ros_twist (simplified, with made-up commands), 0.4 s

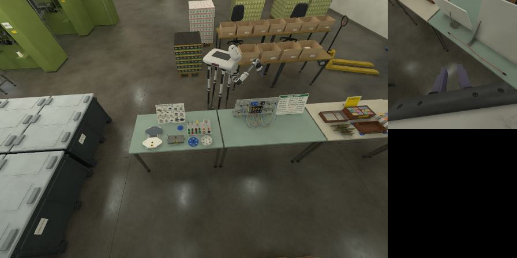R 661 0 448, 64 1 -77, 0 -100 -1, 25. Base. Camera 918 -2161 1783, -35 47 -81, 84 55 -4

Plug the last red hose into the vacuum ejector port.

twist: {linear: {x: 0.000, y: 0.000, z: 0.000}, angular: {x: 0.00, y: 0.00, z: 0.00}}
gripper: {position: 0.025}
cmd_vel: {linear: {x: 0.149, y: 0.184}, angular: {z: -0.498}}
